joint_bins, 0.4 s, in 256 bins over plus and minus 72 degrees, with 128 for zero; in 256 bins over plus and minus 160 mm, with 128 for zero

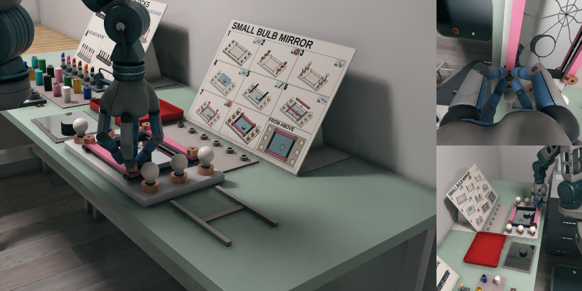R joints 5 40 7 140 0 33 -8, 405 -193 73, 0 0 -100, 80 -60 0, 18, tips 0 -19 157, 18 0 157, 0 18 157, -18 0 157. Torso joints 589. Camera -69 -1047 501, 58 72 -38, 79 -62 4

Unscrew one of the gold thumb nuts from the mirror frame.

118 143 132 123 128 129 213 28 128 128 128 128 128 128 128 128 128 128 128 128 128
